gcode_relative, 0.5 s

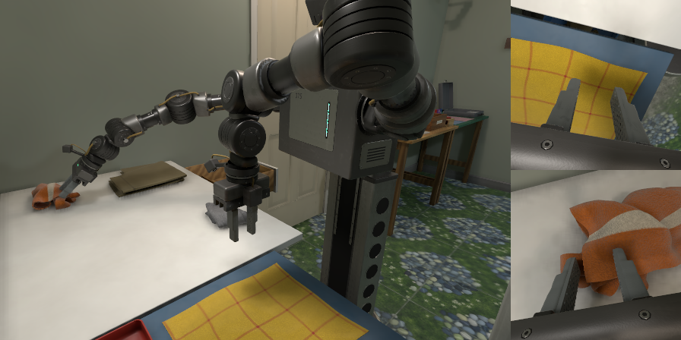R 843 -455 834, 72 -11 -69, 1 -98 18, 38. L 457 198 910, 0 0 -100, -98 -20 0, 36. Base. Camera 686 685 1235, -45 -83 -33, -88 47 0

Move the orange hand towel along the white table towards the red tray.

T1 G91 G1 X0.4 Y-6.6 Z-5.7 A-0.1 B0.2 C0.3 S18.4
T2 G91 G1 X-0.3 Y0.1 Z0.1 A0.0 B0.0 C0.0 S35.0
